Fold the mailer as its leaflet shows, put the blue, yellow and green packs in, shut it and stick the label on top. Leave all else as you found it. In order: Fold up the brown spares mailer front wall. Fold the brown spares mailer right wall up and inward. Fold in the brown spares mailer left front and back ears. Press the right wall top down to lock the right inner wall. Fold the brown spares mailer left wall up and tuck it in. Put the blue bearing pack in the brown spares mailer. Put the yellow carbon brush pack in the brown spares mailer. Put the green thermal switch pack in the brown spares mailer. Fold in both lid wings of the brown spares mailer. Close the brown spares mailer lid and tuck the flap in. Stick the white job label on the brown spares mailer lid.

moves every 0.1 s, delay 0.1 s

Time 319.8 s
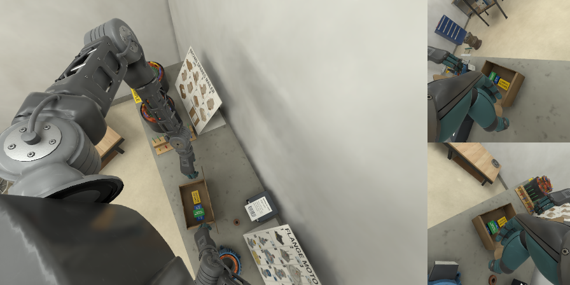C568 R496717226533594496442524578042t515518624i521575625m504575625r488576621e566629168 L475718305527594520512476596042t515482624i521425625m504425625r488424622e438588351 E555569

Le475510495
L500500500e476511494
Le477511493
Le480510493
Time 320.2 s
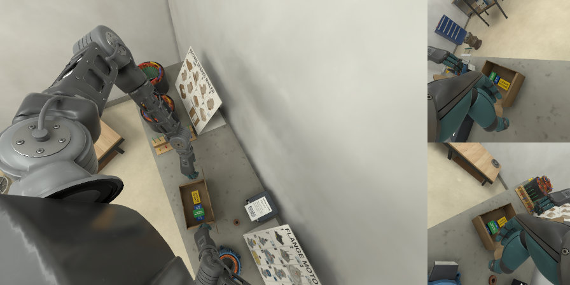C568 R496717226533594496442524578042t515518624i521575625m504575625r488576621e566629168 L475718305527594520512476596042t515482624i521425625m504425625r488424622e429592349 E555569

Le482509493
Le483509493
L500500499e484509492
Le485509492
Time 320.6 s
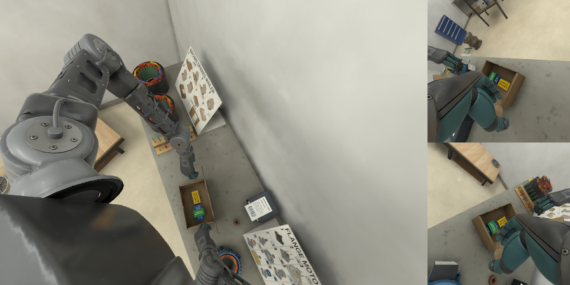C568 R496717226533594495442524578042t515518624i521575625m504575625r488576621e566629168 L475718305527594520512476596042t515482624i521425625m504425625r488424622e421596346 E555569

Le486508492
Le487509492
Le488508492
Le488508492
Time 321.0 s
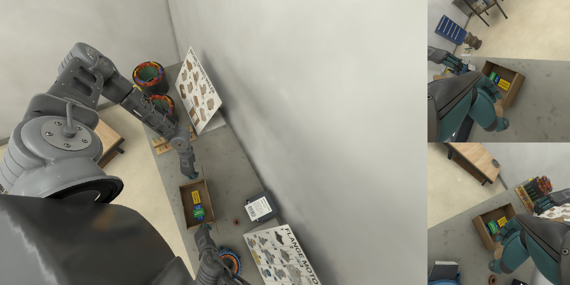C568 R496718226533594495442524578042t515518624i521575625m504575625r488576621e566629168 L475718305527594520513476596042t515482624i521425625m504425625r488424622e415599343 E555569

Le488507492
Le488508491
Le488508491
L500501499499499500500e488509490
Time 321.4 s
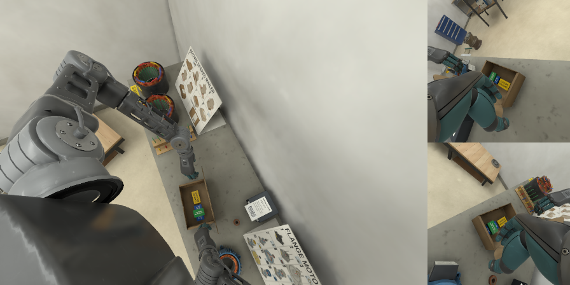C568 R496717226533594496442524578042t515518624i521575625m504575625r488576621e566629168 L475718305527594520513475596042t515482624i521424625m504425625r488424622e410603340 E555569

Le489510489
L500500500e490507490
Le494504494
hold
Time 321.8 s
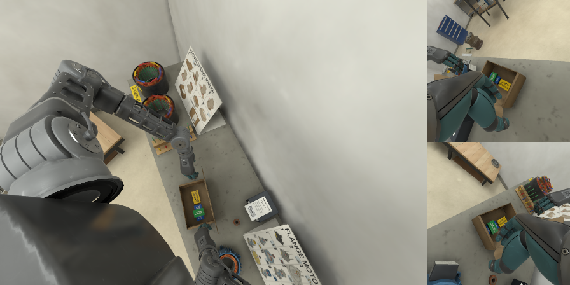C569 R496718226533594495442524578042t515518624i521575625m504575625r488576621e566629168 L475718305527594520512476596042t515482624i521424625m504425625r488424622e406606336 E555569

hold
hold
R504500500501490501500 L504500502500510500500
R509501500501480501500e515485506 L508501504499520500500
R514502500501475501500e518482506 L513501505499525500500
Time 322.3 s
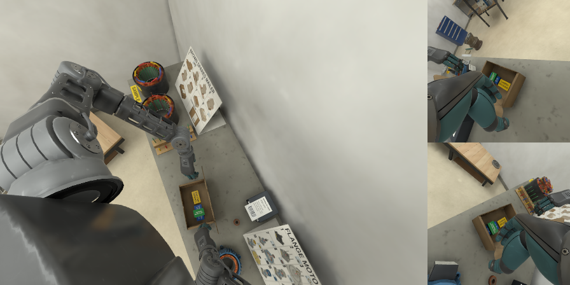C568 R496718226533594497438524575042t515518624i521575625m504575625r488576621e567628169 L475718305528594519517476596042t515482624i521424625m504425625r488424622e406607335 E555569

R512502500501475501500e516483506 L511502505499525501500
R511502500501475501500e514484506 L510502504499525501500
R511501503501476501500e512485510 L511501503499524500500
R506502512500483501500e507490518 L511502493499517500500
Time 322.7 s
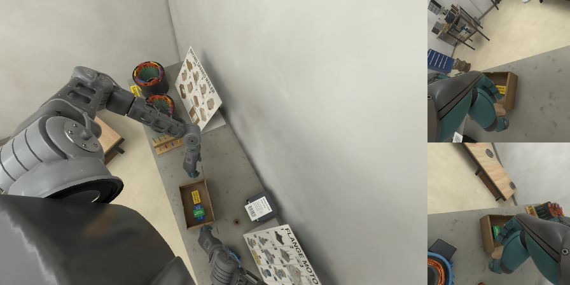C569 R501718226531595510416522549042t515518624i521575625m504575625r488576621e574621171 L480718307532595506549478584042t515482624i521424625m504425625r488424622e413612335 E555569

R499502522500492501500e500496525 L510503481499508501500
R494502527500501501500 L508503475500500501500
R492502525500507500500 L506502475500493500500
R492501516500515500500 L502501481500485500500
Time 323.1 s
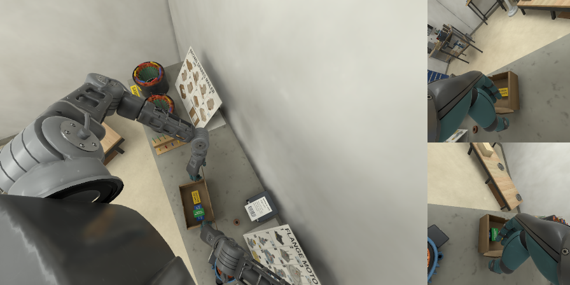C568 R502719234528595515409521537042t515518624i521575625m504575625r488576621e575619179 L484720301532595500562479576042t515482624i521424625m504425625r488424622e418617334 E555569

R493501508500522500500 L498500489500478500500
R494500503500526500500 L496500493500475500500
R492500503500526500500 L494500493500474500500
R490500503500525500500 L494500492500474500500
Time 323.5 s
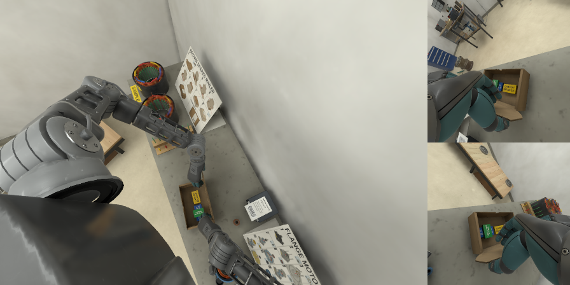C569 R499720238531595507423521560042t515518624i521575625m504575625r488576621e568628173 L484720295530595509539479590042t515482624i521424625m504425625r488424622e414617332 E555569

R490500504501525500500t501501500r499500500e476520486 L494499491500474500500t500499500
R491499506502526500500 L495499490498474500500t501498500
R491498509503526501500t502503500r499500501 L496499488497474500500t502497500
R491498511505525502500t503504500r499501501 L497498487494475499500r499499500
